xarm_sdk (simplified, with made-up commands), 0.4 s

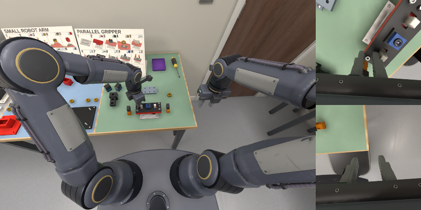R 337 -249 172, 0 0 -100, 0 -100 0, 40. L 427 77 78, 0 0 -100, -88 -48 0, 16. Base. Head -4 58. Camera 41 -6 671, 53 -4 -85, -7 -100 0
right.set_servo_cartesian([337.4, -248.8, 171.9, -179.9, 0.0, 0.2])
right.set_gripper_position(309)
left.set_servo_cartesian([427.3, 76.8, 78.4, -180.0, 0.1, -61.5])
left.set_gripper_position(124)
base.move(0.0, 0.0, 0.0)
head.move(-4.1, 58.1)

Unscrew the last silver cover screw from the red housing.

right.set_servo_cartesian([337.4, -248.9, 171.9, -179.9, 0.0, 0.3])
left.set_servo_cartesian([427.6, 77.0, 78.1, -180.0, 0.1, -58.2])
left.set_gripper_position(47)
